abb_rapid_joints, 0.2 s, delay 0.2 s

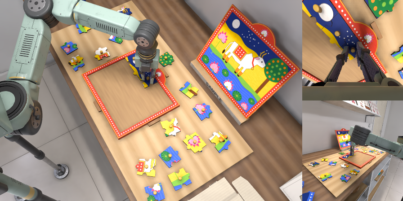R joints -58 107 87 109 73 88 -105, 690 14 866, 0 0 -100, 80 -60 0, 22. Torso joints 592. Base. Camera 406 -505 1764, 24 41 -88, 87 -50 0
MoveAbsJ [-58.1,106.7,86.5,109.2,73.2,87.6,-104.6], vmax, fine, tool0;
g_MoveTo 21.7;
Set_torso [592.5];
Set_base [0.0,0.0,0.0];

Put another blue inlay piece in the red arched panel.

MoveAbsJ [-58.2,107.1,86.0,108.9,72.6,88.1,-104.5], vmax, fine, tool0;
g_MoveTo 21.9;
Set_base [-0.3,0.0,0.0];
